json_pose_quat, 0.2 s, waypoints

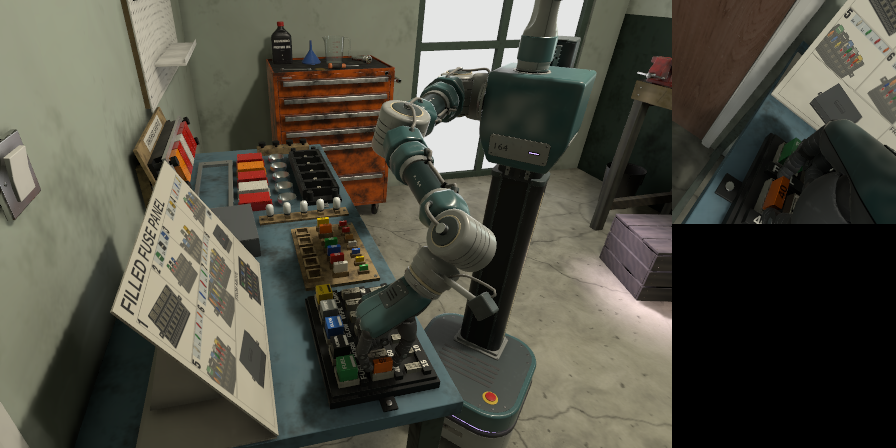R 720 22 55, 1 -1 -100, 76 -65 1, 17, tips 14 24 124, 15 67 125, 7 45 63, -11 43 56, -22 42 51. Camera 1115 226 556, -70 -51 -51, -59 81 0
{"arm": {"position": [0.720, 0.022, 0.055], "rotation": [0.006, 0.909, 0.417, 0.001], "gripper": 0.017, "thumb": [0.014, 0.024, 0.124], "index": [0.015, 0.067, 0.125], "middle": [0.007, 0.045, 0.063], "ring": [-0.011, 0.043, 0.056], "little": [-0.022, 0.042, 0.051]}}

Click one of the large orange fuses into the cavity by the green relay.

{"arm": {"gripper": 0.020, "thumb": [0.014, 0.021, 0.124], "index": [0.015, 0.071, 0.125], "middle": [0.007, 0.044, 0.063]}}
